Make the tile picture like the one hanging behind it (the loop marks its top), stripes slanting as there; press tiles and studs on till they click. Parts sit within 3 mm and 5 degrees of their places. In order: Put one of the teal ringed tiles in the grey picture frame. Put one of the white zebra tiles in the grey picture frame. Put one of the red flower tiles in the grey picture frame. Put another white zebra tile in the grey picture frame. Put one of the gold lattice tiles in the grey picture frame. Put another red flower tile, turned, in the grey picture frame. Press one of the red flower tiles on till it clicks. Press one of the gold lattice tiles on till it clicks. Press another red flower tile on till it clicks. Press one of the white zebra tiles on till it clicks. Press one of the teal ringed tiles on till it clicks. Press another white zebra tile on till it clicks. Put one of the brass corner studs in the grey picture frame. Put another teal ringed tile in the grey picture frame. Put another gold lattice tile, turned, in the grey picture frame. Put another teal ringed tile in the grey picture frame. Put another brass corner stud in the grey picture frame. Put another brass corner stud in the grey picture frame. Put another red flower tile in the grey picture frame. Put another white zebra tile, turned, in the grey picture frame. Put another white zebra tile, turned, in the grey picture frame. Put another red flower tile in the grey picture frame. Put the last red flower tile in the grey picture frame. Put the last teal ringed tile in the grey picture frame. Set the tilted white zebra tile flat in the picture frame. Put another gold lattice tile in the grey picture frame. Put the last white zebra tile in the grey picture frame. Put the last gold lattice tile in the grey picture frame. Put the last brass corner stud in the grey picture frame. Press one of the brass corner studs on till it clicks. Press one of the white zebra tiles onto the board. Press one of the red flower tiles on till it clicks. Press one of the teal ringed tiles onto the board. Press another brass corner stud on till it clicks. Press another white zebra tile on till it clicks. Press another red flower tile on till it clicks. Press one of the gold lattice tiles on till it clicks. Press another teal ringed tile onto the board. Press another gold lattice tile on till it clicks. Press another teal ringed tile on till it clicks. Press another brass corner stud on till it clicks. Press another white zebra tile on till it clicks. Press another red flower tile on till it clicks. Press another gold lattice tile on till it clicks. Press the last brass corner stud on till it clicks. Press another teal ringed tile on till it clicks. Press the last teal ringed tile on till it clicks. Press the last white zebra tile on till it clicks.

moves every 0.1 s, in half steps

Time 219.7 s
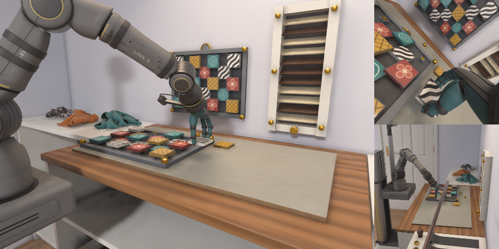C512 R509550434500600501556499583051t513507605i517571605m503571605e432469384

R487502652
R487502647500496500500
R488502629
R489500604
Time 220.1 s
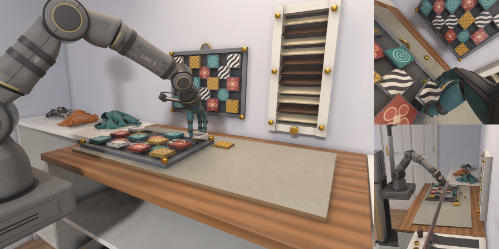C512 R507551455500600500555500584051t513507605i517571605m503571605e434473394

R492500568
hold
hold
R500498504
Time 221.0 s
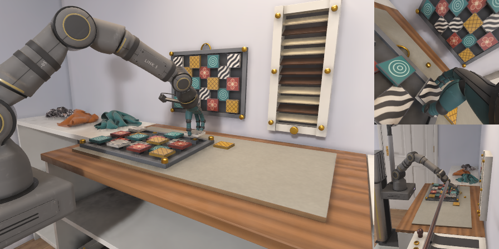C512 R506553464500600501555499584051t513507605i517571605m503571605e434476399

R502538499
R502524499
R502512499
hold
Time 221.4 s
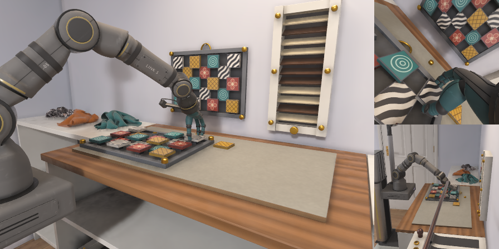C512 R506557464500600501555499584051t513507605i517571605m503571605e436477399

R500504500
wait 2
R500500500t501507500i500496500m500497500
R500498500t501500500i500499500m500499500
Rt500499500i500501500m500501500
Rt500499500i500502500m500502500
R500490500t500498500i500503500m500503500
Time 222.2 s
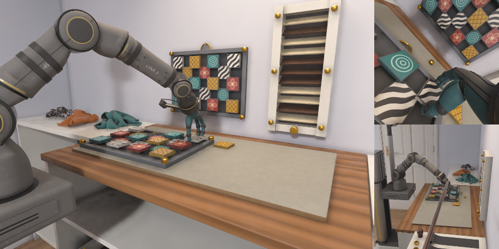C512 R506557464500600501555499584055t513505605i517572605m503573605e436478399

R502480499t500498500i500503500m500503500
R506464499t500497500i500503500m500503500
R516456497i500503500m500503500
R550460490500502500500t500497500i500504500m500504500
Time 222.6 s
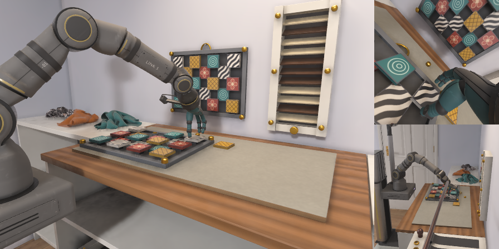C512 R507552464500600501555499584062t513502605i517576605m503576605e435477399

R584474481500504500500
R613492473500506500500
R623506471500508500500
R609518473
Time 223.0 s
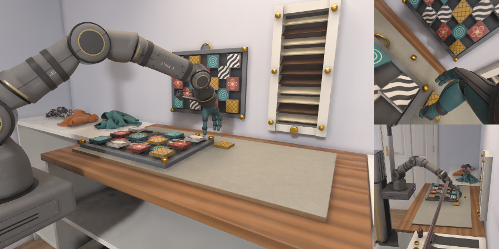C512 R523551460500600501557500582066t513500605i517578605m503578605e442484400

R585526478499506498500
R553522486
R530514493
hold
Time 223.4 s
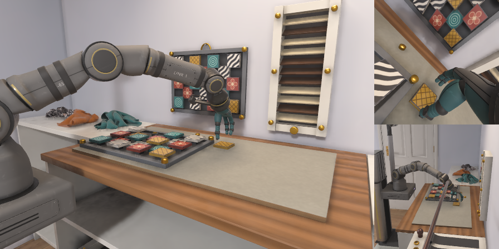C512 R531554458500600500559500581066t513500605i517578605m503579605e449494401

hold
hold
hold
R500516500
R502534499
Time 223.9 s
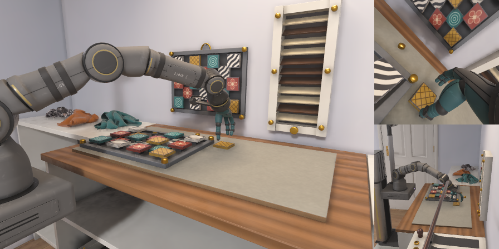C512 R532555458501600500559499581066t513500605i517578605m503579605e449495401

R501546497500502500500
R502546499t500502500i500497500m500497500
R500534500t500505500i500495500m500495500
R500522500i500495500m500495500
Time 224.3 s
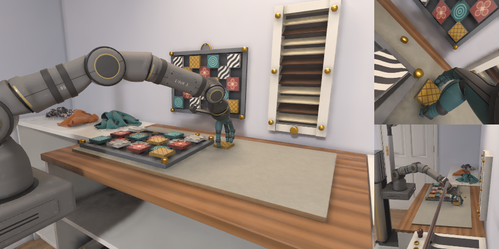C512 R532561458501600500559499580060t513503605i517575605m503575605e450497401

Rt500504500i500495500m500495500
Rt500504500i500495500m500495500
Rt500504500i500495500m500495500
Rt500501500i500495500m500495500
Rt499500500i501500500m500495500
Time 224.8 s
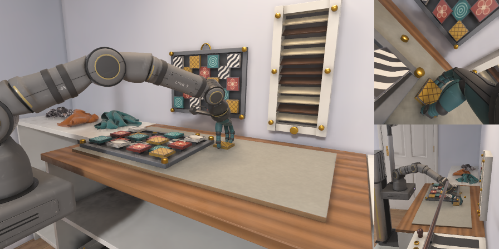C512 R532562458501600500559499580054t513504604i518570605m503570605e450497401

Rt500505500i500497500m500499500
Rt500511500i500495500m500498500
Rt501516499i500491499m500497499
Rm500496499
Rt501515499i500490499m500494499
Rt501515499
hold
R500496500
R498476501
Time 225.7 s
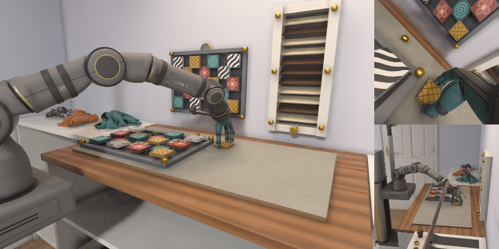C512 R532562458501600500559500580052t513506604i518569605m503570605e450497401

R493452503
R468430517502498499500
R436426532
R403442548
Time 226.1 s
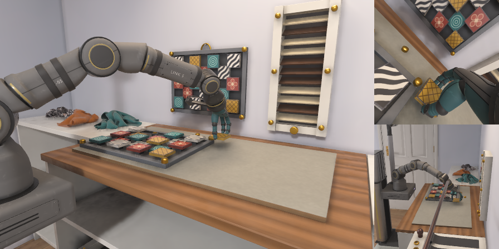C512 R527553461501600501559499581051t513506604i518569605m503570605e447492401

R380466559500496500500
R367486565
R361496567
R360498568501496502500
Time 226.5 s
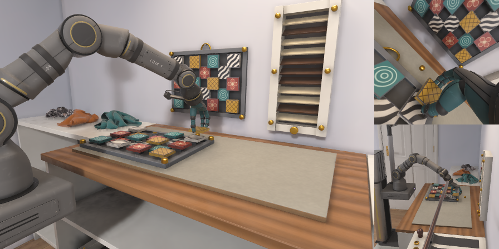C512 R508550470501600501558499582051t513506604i518569605m503570605e436480402

R360500568
R361500567501496502500
R361502567498496501500
R361502567
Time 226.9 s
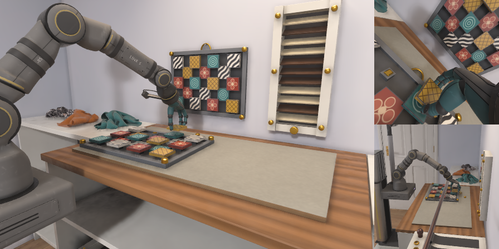C512 R487550480501600501556499583051t513506604i518569605m503570605e425473405

R365502566498496501500
R381500558
R402500546
R437500530
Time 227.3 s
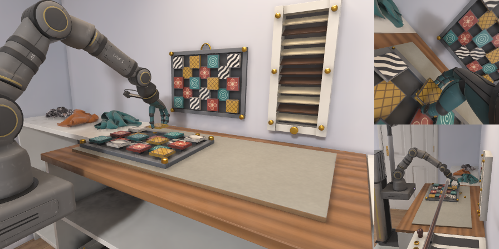C512 R470551488501600500555499584051t513506604i518569605m503570605e415471408

R466500516
hold
hold
hold
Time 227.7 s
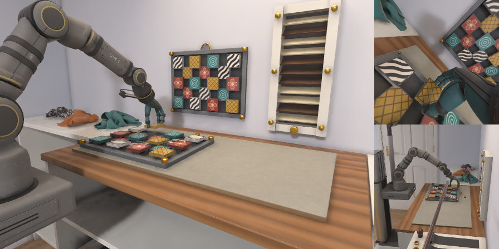C512 R467551490500600500555499584051t513506604i518569605m503570605e413470409

hold
R502516499
R504532498
R504542498
R504538498
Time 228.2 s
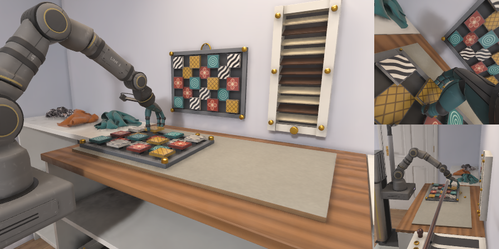C512 R467555490500600500555500584051t513506604i518569605m503570605e414471410

R502526499
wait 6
R501502497
hold
hold
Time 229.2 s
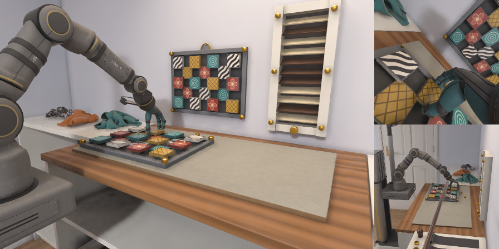C512 R467557490500600500555499584051t513506604i518569605m503570605e415472411

Rt502515499i499490499m501495500
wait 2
R500500500t501508500i500495500m500498500
Rt499500500i501500500m499500500
Rt499499500i500501500m499501500
R500498500t500498500i500501500m500502500
R502490499t500498500i500502500m500502500
R504480498t500497500i500503500m500503500
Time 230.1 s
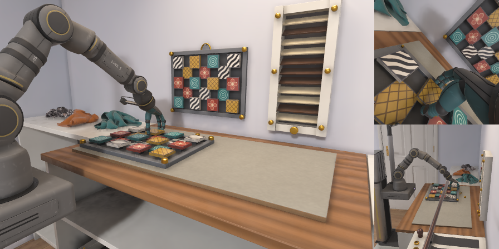C512 R467557490500600500555500584056t514504604i518572605m503572605e415472410

R512464501t500496500i500504500m500504500
R528454502t499504500i500496500m500497500
R564460505t499510500i500489500m500490500
R604472509t499512500i500488500m500488500
